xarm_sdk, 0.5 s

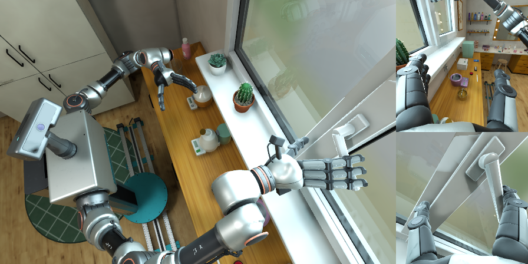R 767 -402 829, 100 2 -2, 3 -73 69, 126, tips 0 -76 145, 23 77 145, 0 84 142, -23 92 137. L 518 35 586, 21 -98 -7, -98 -20 -9, 126, tips 0 76 145, 23 -74 147, 0 -74 147, -23 -74 147. Base. Camera 464 -462 1322, 9 40 -91, 94 -35 -6
right.set_servo_cartesian([766.8, -401.8, 828.6, 91.6, -46.7, 90.2])
right.set_gripper_position(850)
right.move_thumb(0.0, -75.5, 145.0)
right.move_index(23.0, 77.1, 145.2)
right.move_middle(0.0, 84.4, 141.7)
right.move_ring(-23.0, 91.6, 137.2)
left.set_servo_cartesian([518.5, 35.0, 585.6, -127.0, -83.3, -131.2])
left.set_gripper_position(850)
left.move_thumb(0.0, 75.8, 144.9)
left.move_index(23.0, -74.1, 146.5)
left.move_middle(0.0, -74.1, 146.5)
left.move_ring(-23.0, -74.1, 146.5)
base.move(0.0, 0.0, 0.0)

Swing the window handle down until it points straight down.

right.set_servo_cartesian([770.2, -348.8, 811.0, 98.9, -70.0, 89.6])
right.set_gripper_position(795)
right.move_thumb(0.0, -75.3, 145.1)
right.move_index(23.0, 69.7, 148.1)
right.move_middle(0.0, 53.0, 152.0)
right.move_ring(-23.0, 35.3, 153.6)
left.set_servo_cartesian([518.6, 30.5, 585.2, -127.0, -83.3, -131.2])
